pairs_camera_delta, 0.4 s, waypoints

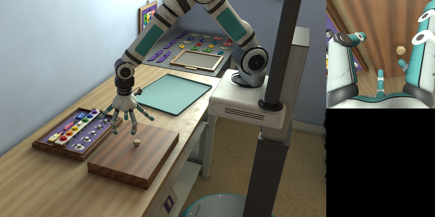R -157 69 1424, -4 88 48, 2 48 -88, 104, tips 0 -64 147, 111 -36 131, 35 48 147, -34 47 147, -111 -36 131. Base. Camera 866, 4 -88 -48

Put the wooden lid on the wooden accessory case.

position x=+46 y=+38 z=-26 rotation rx=+0.1 ry=-5.1 rz=-3.2 grip=-31 thumb thumb_x=+0 thumb_y=+13 thumb_z=+0 index index_x=+1 index_y=+0 index_z=-1 middle middle_x=-11 middle_y=-14 middle_z=+0 ring ring_x=+11 ring_y=-15 ring_z=+0 little little_x=-1 little_y=-1 little_z=-1
